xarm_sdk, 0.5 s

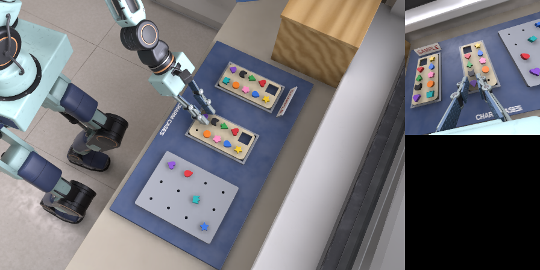R 507 114 48, 61 -8 -79, -14 -99 0, 23. Camera 672 -401 1098, -13 39 -91, 94 35 2
arm.set_servo_cartesian([507.3, 114.2, 48.2, -179.9, -38.0, -8.0])
arm.set_gripper_position(141)

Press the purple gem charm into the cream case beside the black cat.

arm.set_servo_cartesian([507.2, 114.1, 50.7, -179.9, -37.9, -8.0])
arm.set_gripper_position(171)
